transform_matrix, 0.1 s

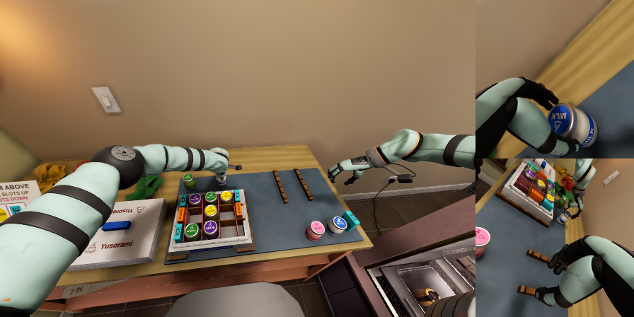R 412 -409 204, 0 0 -100, 42 91 0, 31, tips 13 18 104, 18 61 105, 4 61 105. L 599 14 84, 0 0 -100, -99 -10 0, 57, tips 13 -4 104, 18 -74 105, 3 -73 105. Base. Camera 101 -11 646, 72 -8 -69, -10 -99 0
right matrix: -0.909 0.416 -0.002 0.412 0.416 0.909 0.000 -0.409 0.002 0.000 -1.000 0.204; gripper: 0.031; thumb: 0.013 0.018 0.104; index: 0.018 0.061 0.105; middle: 0.004 0.061 0.105
left matrix: 0.102 -0.995 -0.001 0.599 -0.995 -0.102 0.004 0.014 -0.004 0.000 -1.000 0.084; gripper: 0.057; thumb: 0.013 -0.004 0.104; index: 0.018 -0.074 0.105; middle: 0.003 -0.073 0.105
base: 0.000 0.000 0.000

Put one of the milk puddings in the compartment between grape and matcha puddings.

right matrix: -0.909 0.416 -0.002 0.412 0.416 0.909 0.000 -0.409 0.002 0.000 -1.000 0.203; thumb: 0.013 0.017 0.104; index: 0.018 0.060 0.105
left matrix: 0.101 -0.995 0.000 0.599 -0.995 -0.101 0.004 0.014 -0.004 0.000 -1.000 0.084; gripper: 0.050; thumb: 0.013 -0.010 0.104; index: 0.018 -0.068 0.105; middle: 0.003 -0.068 0.105
